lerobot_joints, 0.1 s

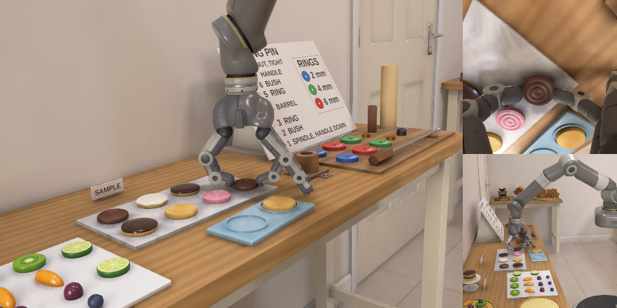R joints -44 58 -36 88 26 56 105, 637 206 17, 0 0 -100, -62 -79 0, 40, tips 0 -35 158, 30 109 169, 0 28 159, -30 112 167. Torso joints 748. Camera -96 658 292, 84 -48 -24, -51 -86 -6
{"j1.pos": -43.9, "j2.pos": 57.7, "j3.pos": -35.8, "j4.pos": 87.9, "j5.pos": 26.4, "j6.pos": 56.5, "j7.pos": 105.5, "grip.pos": 26, "thumb_x.pos": 0.0, "thumb_y.pos": -35.4, "thumb_z.pos": 157.9, "index_x.pos": 30.3, "index_y.pos": 109.3, "index_z.pos": 169.4, "middle_x.pos": 0.0, "middle_y.pos": 28.0, "middle_z.pos": 159.3, "ring_x.pos": -30.3, "ring_y.pos": 111.8, "ring_z.pos": 167.2, "t1.pos": 748.2}

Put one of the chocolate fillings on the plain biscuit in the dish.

{"j1.pos": -44.7, "j2.pos": 55.6, "j3.pos": -36.7, "j4.pos": 88.8, "j5.pos": 24.9, "j6.pos": 57.9, "j7.pos": 105.6, "grip.pos": 24, "thumb_x.pos": 0.0, "thumb_y.pos": -33.4, "thumb_z.pos": 156.9, "index_x.pos": 30.3, "index_y.pos": 114.2, "index_z.pos": 165.4, "middle_x.pos": 0.0, "middle_y.pos": 25.7, "middle_z.pos": 158.5, "ring_x.pos": -30.3, "ring_y.pos": 107.5, "ring_z.pos": 169.7, "t1.pos": 748.4}
